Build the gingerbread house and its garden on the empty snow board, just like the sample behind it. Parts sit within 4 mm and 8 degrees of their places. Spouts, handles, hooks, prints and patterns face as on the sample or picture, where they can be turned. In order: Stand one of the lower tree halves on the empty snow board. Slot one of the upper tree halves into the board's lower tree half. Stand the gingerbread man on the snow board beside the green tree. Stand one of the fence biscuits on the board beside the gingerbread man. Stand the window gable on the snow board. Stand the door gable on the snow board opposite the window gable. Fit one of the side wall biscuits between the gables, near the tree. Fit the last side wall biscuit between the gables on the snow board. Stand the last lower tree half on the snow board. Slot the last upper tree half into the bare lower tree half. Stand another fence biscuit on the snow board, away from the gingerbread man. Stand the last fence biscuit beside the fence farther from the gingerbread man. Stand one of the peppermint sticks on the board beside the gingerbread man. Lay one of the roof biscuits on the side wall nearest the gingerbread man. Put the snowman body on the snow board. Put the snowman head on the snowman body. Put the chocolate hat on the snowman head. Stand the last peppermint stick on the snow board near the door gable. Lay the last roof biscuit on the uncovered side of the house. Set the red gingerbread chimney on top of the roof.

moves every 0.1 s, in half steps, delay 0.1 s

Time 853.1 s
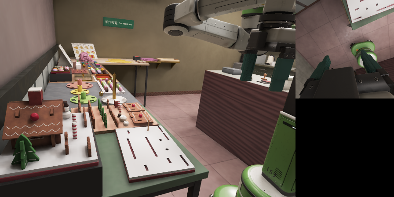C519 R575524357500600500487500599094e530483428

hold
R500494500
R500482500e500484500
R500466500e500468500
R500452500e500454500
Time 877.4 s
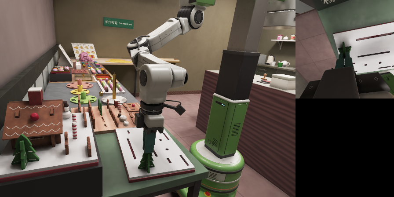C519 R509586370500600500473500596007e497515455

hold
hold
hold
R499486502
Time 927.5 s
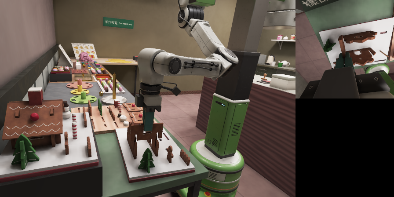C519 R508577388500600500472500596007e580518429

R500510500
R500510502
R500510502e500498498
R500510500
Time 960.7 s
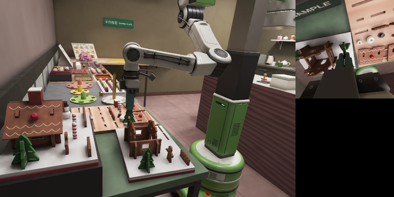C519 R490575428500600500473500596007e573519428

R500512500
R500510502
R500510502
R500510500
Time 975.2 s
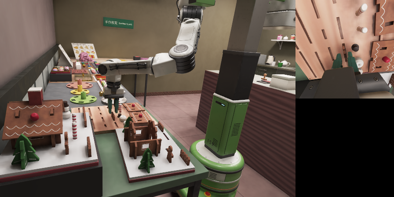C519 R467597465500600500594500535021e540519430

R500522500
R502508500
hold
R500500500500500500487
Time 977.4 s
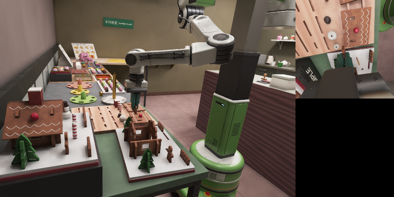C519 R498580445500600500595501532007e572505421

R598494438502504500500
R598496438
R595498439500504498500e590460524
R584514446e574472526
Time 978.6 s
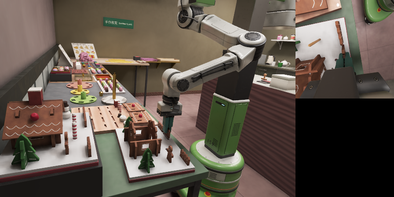C519 R532596423500600500596500527007e606501431

hold
R500500500
R500506500
R500508500
R498508500
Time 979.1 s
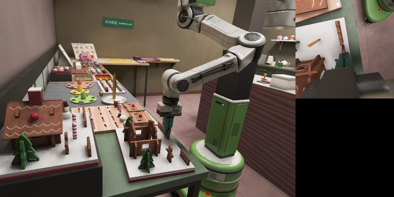C519 R532597423500600500596500527007e606502431

R500508500
R500508500
R500508500
R500506500
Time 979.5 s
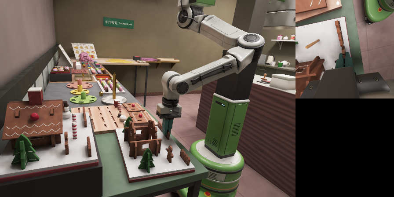C519 R532599423500600500596500527007e605503431

hold
hold
R500500500500500500514
hold
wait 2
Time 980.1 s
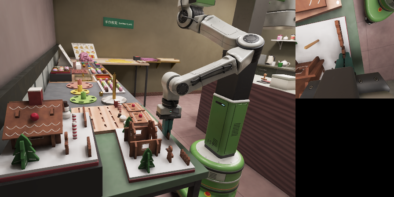C519 R532600423500600500596500527007e605503431

hold
hold
R500496502
R500478502
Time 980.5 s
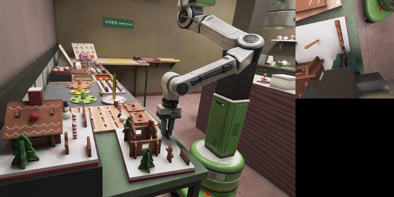C519 R532600423500600500596500527021e605503431

R499456502
R487434513
R472426529
R453444552500498500500
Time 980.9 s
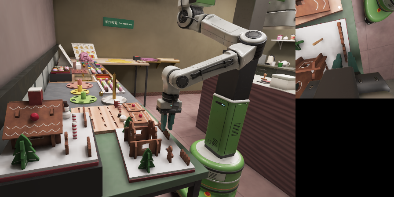C519 R531591425500600500596500527021e606499430

R438472568500496500505
R428490578
R428496578502498500500
R428496578502496500500
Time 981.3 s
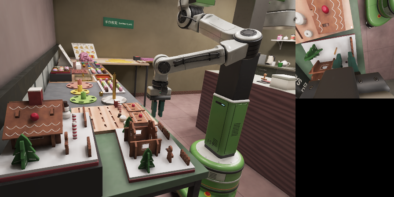C519 R519584437500600500596501529021e597500426

R428496578
R428496580500498500500
R428496578500498500500
R428496578500496500500
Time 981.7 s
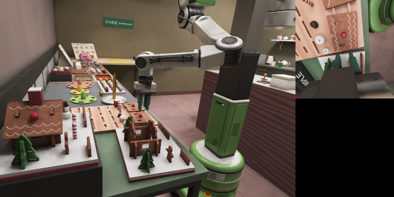C519 R502583456500600500595500531026e574510423

R428496578
R428496578500496500500
R428496578
R427500576
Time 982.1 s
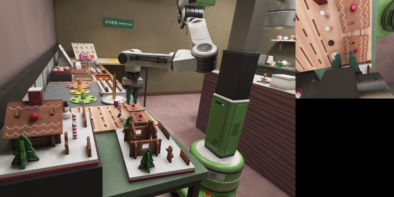C519 R487582472500600500594499534026e552517426

R434506571499498502500
R454522550
R479534525500498500500
R494526508
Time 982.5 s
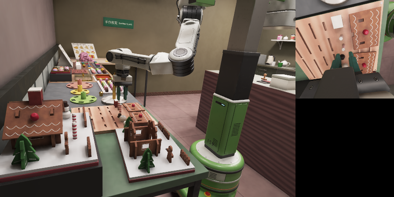C519 R475584484500600500594500535026e539522431

R499510502
hold
hold
R500516500
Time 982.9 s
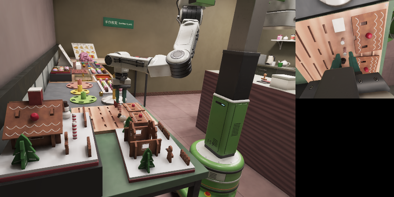C519 R474588485500600500594500535026e538523433

R500534500
R500544500
R500540500
R500526500
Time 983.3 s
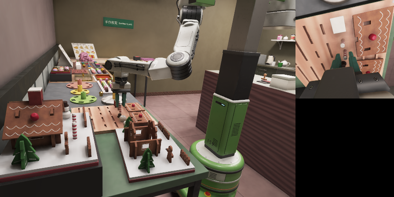C519 R474596485500600500594500535026e539526435

hold
R500500500
R502498501500500500484
hold
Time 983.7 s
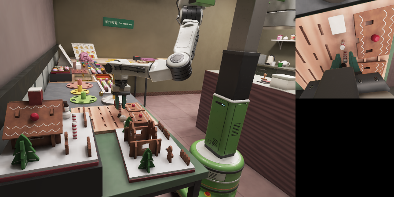C519 R474597485500600500594500535026e539527435

R500500500
hold
hold
hold
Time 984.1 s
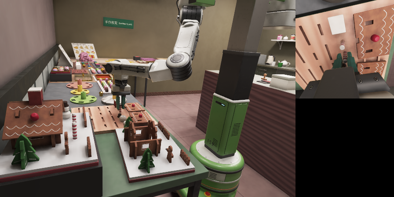C519 R474597485500600500594500535012e539527435

hold
hold
R502476500
R505452495
R518440471
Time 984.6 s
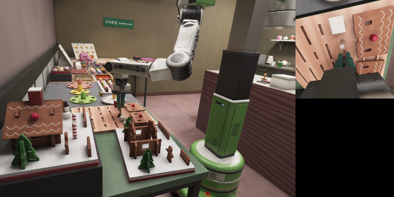C519 R475594485500600500594500535011e539526435

R535442447500502500500
R548456423
R556472413500502500500
R559482408500502500500
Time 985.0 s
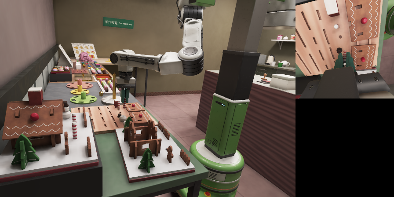C519 R482583473500600500594500534011e548519428

R559482408500504500500
R559482408
R559482408500502498500
R559482408500502498500
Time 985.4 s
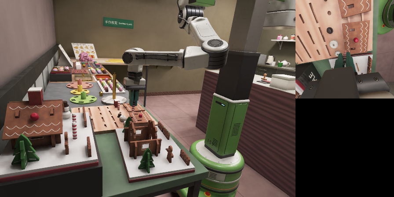C519 R495580454500600500595500532011e568511423

R557482409
R559482408500502500500
R559482408500504500500
R559482408
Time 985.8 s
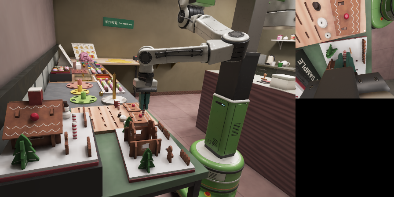C519 R507576434500600500595500531011e585502422

R557482409500502500500e556464510
R559484410500502500500e552464511
R559486408
R556498413500502500500
